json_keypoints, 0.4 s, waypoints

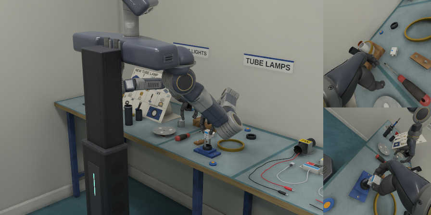R 499 -5 119, 0 0 -100, -1 100 0, 22, tips 15 28 124, 24 65 125, 6 66 125, -10 43 56, -22 42 50. L 618 241 104, 0 0 -100, -95 32 0, 54, tips 15 -12 124, 24 -81 125, 6 -81 125, -10 -40 66, -21 -39 59. Base. Camera -927 -1222 858, 64 70 -31, 74 -68 0
{"right": {"points": [499.6, -4.6, 239.2, 499.5, -25.7, 119.2, 499.0, 16.4, 119.2], "thumb": [14.8, 28.4, 124.0], "index": [23.9, 65.3, 125.2], "middle": [6.1, 65.5, 125.4], "ring": [-10.1, 42.8, 55.8], "little": [-22.0, 41.9, 50.4]}, "left": {"points": [617.6, 241.3, 224.0, 582.5, 252.7, 104.0, 652.7, 229.3, 104.0], "thumb": [15.1, -12.5, 124.5], "index": [23.7, -81.5, 125.3], "middle": [6.5, -81.3, 125.0], "ring": [-9.9, -40.2, 66.4], "little": [-21.3, -38.8, 59.2]}, "base": [0.0, 0.0, 0.000]}

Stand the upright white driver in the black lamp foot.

{"right": {"points": [499.4, -4.5, 207.2, 499.5, -18.4, 87.2, 499.1, 9.1, 87.2], "thumb": [18.8, 55.4, 114.0], "index": [21.1, 49.7, 119.6], "middle": [5.5, 52.2, 120.2], "ring": [-10.3, 43.0, 55.7], "little": [-21.2, 41.0, 51.1]}, "left": {"points": [617.8, 242.2, 224.0, 582.6, 253.6, 104.0, 652.9, 230.2, 104.0], "thumb": [15.2, -11.8, 124.6], "index": [23.7, -81.9, 125.3], "middle": [6.5, -81.5, 125.1], "ring": [-9.2, -40.4, 65.9], "little": [-21.1, -38.9, 59.9]}, "base": [-0.1, -0.2, 0.000]}
